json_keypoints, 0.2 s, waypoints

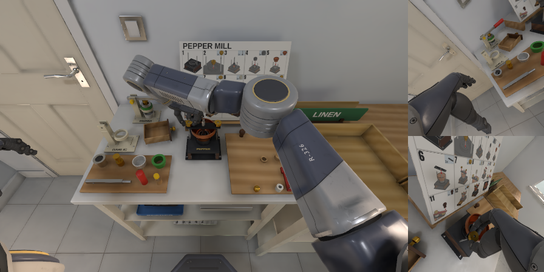R 549 55 154, -1 1 -100, 32 -95 -1, 17, tips 15 28 124, 24 60 125, 6 61 125, -10 43 56, -22 42 51. L 328 479 197, 0 0 -100, -100 0 0, 96, tips 15 12 123, 21 -106 124, 4 -106 125, -13 -107 122, -28 -104 102. Base. Head 0 49. Camera 112 2 578, 66 0 -75, 0 -100 0
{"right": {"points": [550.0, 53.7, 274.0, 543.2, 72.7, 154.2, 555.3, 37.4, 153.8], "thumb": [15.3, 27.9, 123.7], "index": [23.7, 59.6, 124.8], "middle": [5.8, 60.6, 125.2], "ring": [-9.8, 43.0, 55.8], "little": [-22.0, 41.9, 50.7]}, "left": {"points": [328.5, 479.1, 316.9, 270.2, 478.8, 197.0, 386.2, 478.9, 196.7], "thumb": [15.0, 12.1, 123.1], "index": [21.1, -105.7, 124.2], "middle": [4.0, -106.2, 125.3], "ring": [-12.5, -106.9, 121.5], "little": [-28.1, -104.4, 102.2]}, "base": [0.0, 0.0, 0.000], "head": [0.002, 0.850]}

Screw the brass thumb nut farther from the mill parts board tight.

{"right": {"points": [548.9, 54.6, 274.3, 544.8, 66.8, 154.5, 552.4, 45.1, 154.2], "thumb": [15.3, 32.8, 122.7], "index": [23.2, 57.1, 124.3], "middle": [5.7, 57.0, 124.2], "ring": [-9.9, 43.2, 55.7], "little": [-21.3, 41.1, 51.4]}, "left": {"points": [328.2, 479.2, 316.8, 270.0, 478.9, 196.9, 386.0, 479.0, 196.8]}, "head": [0.005, 0.849]}
